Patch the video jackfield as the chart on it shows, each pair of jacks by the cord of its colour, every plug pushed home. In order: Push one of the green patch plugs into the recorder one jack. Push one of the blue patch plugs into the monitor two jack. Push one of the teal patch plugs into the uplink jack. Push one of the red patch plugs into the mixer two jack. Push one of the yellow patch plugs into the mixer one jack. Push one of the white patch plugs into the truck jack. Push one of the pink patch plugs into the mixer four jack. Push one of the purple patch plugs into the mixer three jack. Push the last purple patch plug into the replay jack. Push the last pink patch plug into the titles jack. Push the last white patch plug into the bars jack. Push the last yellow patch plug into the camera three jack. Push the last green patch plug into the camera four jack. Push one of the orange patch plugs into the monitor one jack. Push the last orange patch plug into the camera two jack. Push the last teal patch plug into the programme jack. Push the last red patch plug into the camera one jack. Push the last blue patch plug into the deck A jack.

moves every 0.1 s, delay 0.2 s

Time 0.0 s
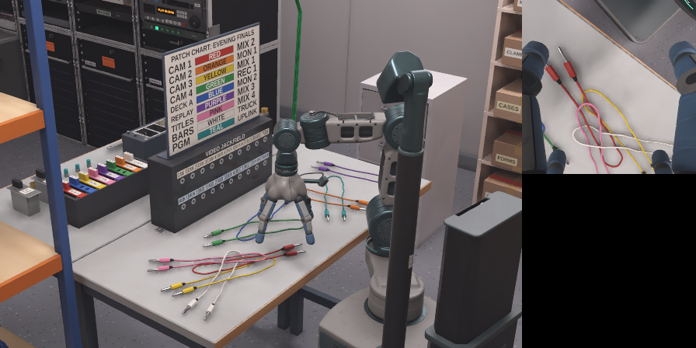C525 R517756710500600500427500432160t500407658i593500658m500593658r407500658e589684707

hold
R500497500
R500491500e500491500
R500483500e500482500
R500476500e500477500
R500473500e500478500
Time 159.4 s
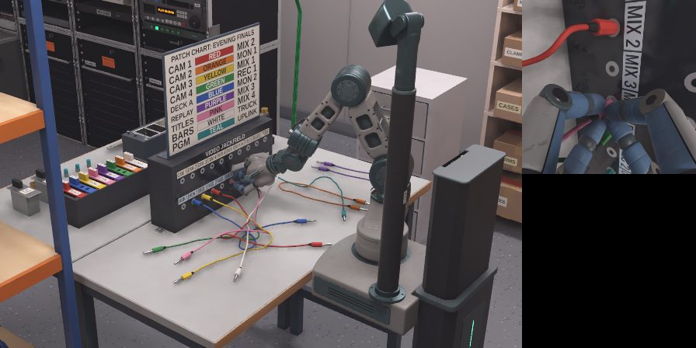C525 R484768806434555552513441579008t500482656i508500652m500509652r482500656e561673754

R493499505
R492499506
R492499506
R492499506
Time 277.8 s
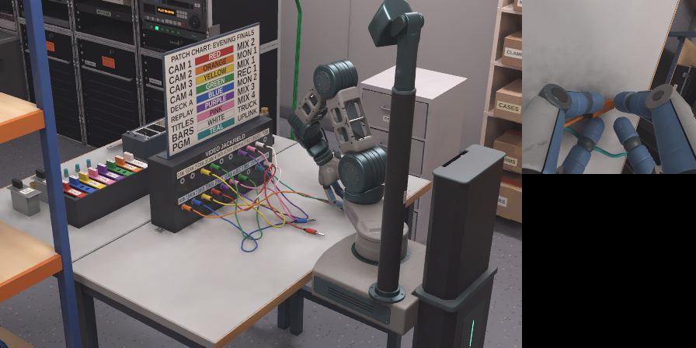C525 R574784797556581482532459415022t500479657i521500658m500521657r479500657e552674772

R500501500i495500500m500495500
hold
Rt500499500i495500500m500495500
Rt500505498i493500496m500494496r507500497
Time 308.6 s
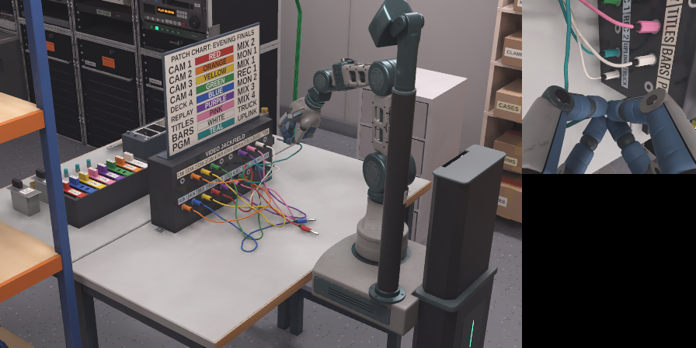C525 R522744832458584535501462593004t500485655i509500653m500508653r486500655e585665753

R494504503
R498501501
hold
hold
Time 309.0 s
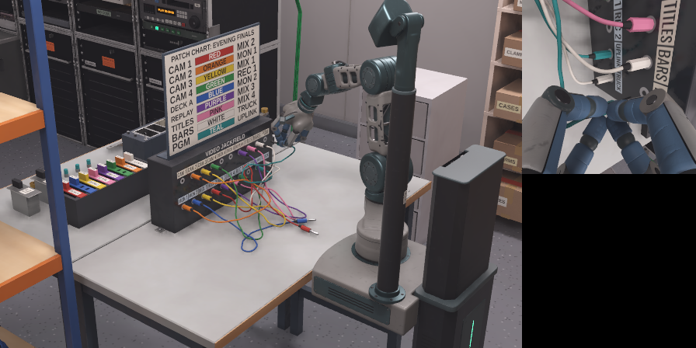C525 R518746835458584535500462592004t500485655i509500653m500508653r486500655e582666756

hold
hold
hold
R497499502
R494498504501500500500
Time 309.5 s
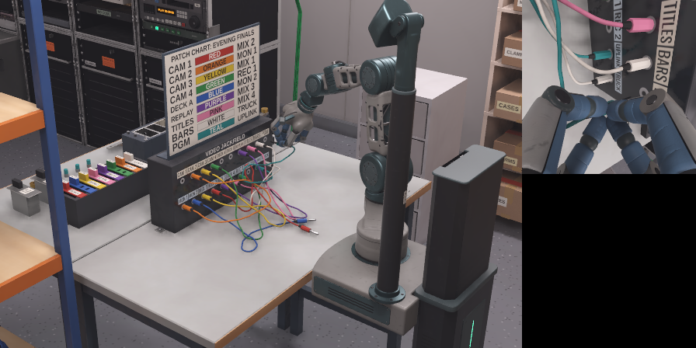C525 R518746835458584535500462592004t500485655i509500653m500508653r486500655e582666756

R493499505
R494500505
R494500505
R495500504
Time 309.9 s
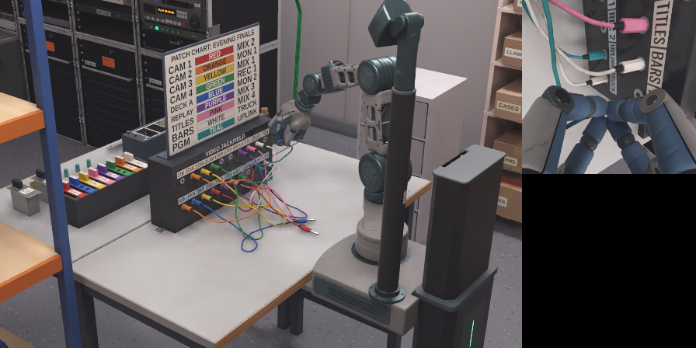C525 R516746837458584536500461592004t500485655i509500653m500508653r486500655e580666757

R496500503
R496499503
R496499502
R497500502
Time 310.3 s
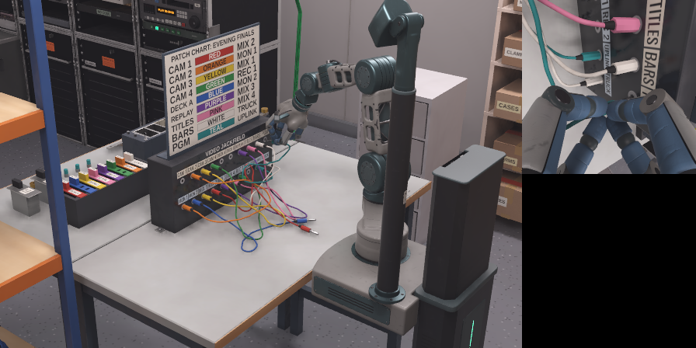C525 R514746838458584535500461592004t500485655i509500653m500508653r486500655e579667759

hold
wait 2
R500500501
R498500502
R496500503501500501500
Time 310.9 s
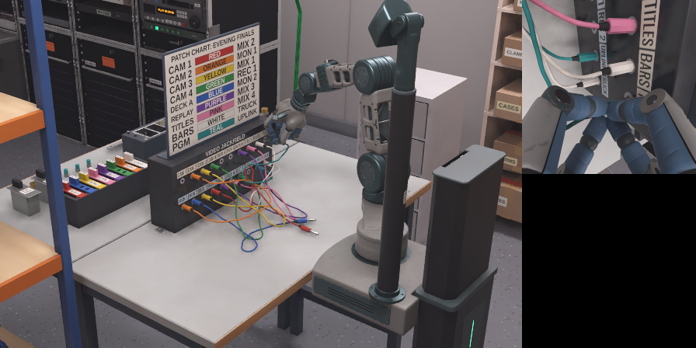C525 R513746839458584536500461592004t500485655i509500653m500508653r486500655e578667760

R496500503502500503500
R496500503504500505500e506500501
R496499504505500506500
R495499504506500507500
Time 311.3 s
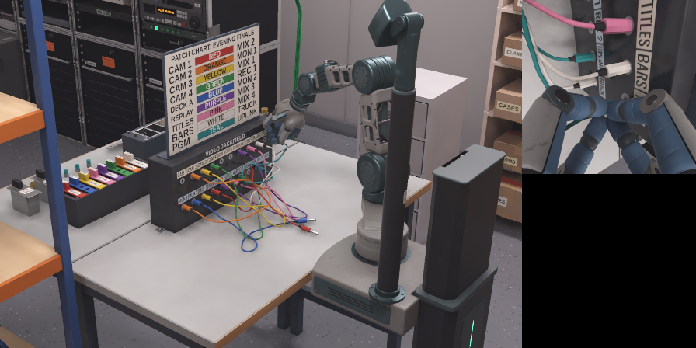C525 R512746840455581538502459591004t500485655i509500653m500508653r486500655e579667760

R496500503506500508500
R496500503506500508500
R494499505506500507500
R492499506505500506500
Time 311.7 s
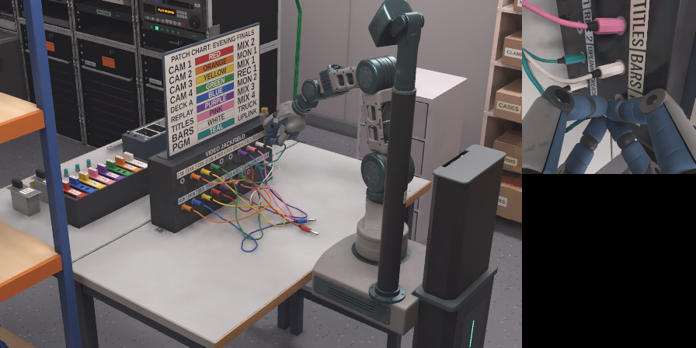C525 R511746840448574543506453588004t500485655i509500653m500508653r486500655e581667759

R491499507
R490499508
R490500509501500500500
R491499507
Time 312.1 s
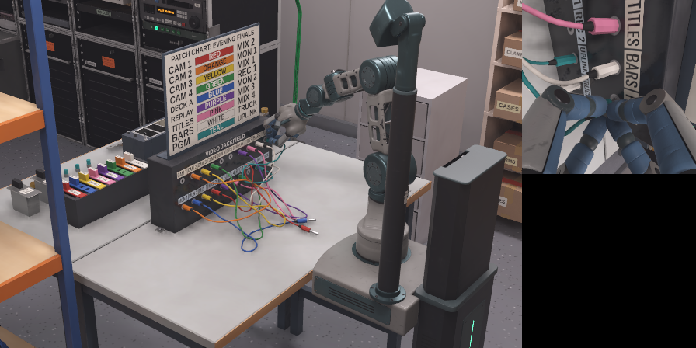C525 R510746841445570545508450586005t500484655i509500653m500508653r486500655e581667760

R492500506502500502500
R493499506
hold
R493499506502500502500
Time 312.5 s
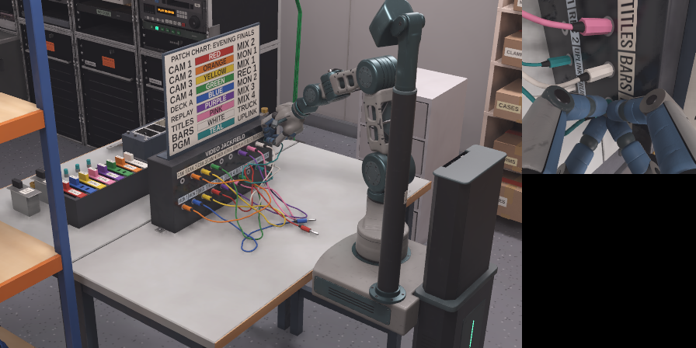C525 R509746842445570546508450586005t500484655i509500653m500508653r486500655e580667761

hold
hold
R496499502t500517491i480500486m500479486r526500483
R500498499t500508496i492500495m500492495r513500492
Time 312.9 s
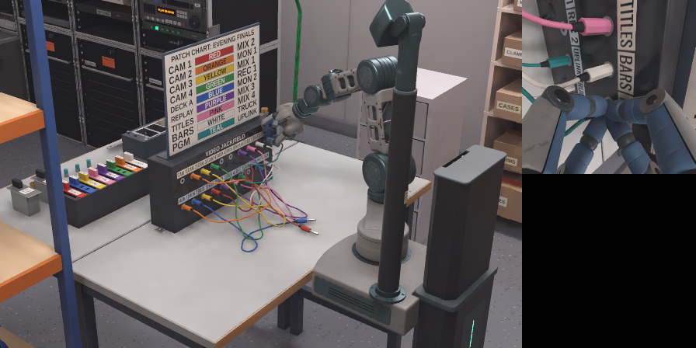C525 R509746842445570546509450586005t500484655i509500653m500508653r486500655e580667761

R500493498t500497501i508500502m500508502r498500500
R501486498t500493502i513500504m500514504r492500502
R508480493t500492503i512500504r491500503
R516479487500499499500t500497502i506500503m500507503r494500503
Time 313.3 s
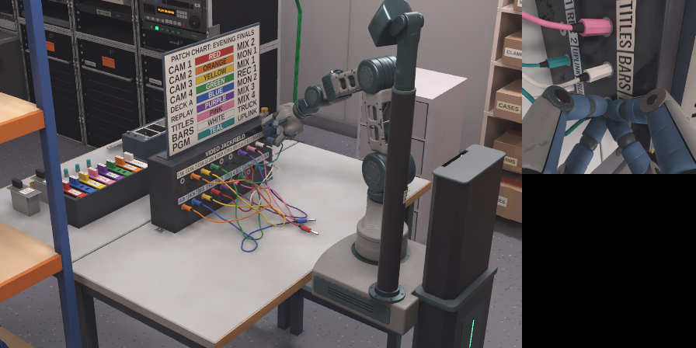C525 R508744842444568547509449586008t500484655i512500654m500512654r486500655e582666758

R521483478501494496500r499500501
R522490473503488491500
R517497472505481487500
R510502473505476484500
